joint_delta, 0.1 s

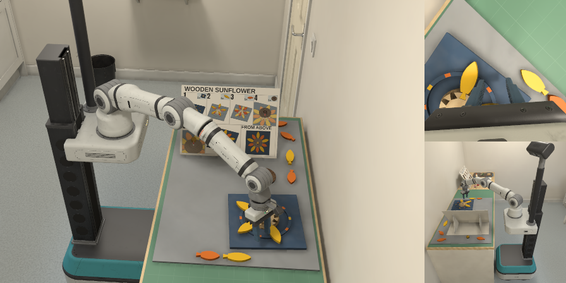R joints 38 70 41 -3 58 6, 674 -496 69, 12 -15 -98, -69 -73 3, 43. Torso joints 518. Base. Camera 550 -1638 1339, -4 79 -61, 100 6 1

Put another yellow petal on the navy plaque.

R535494512537509292500 B500500500
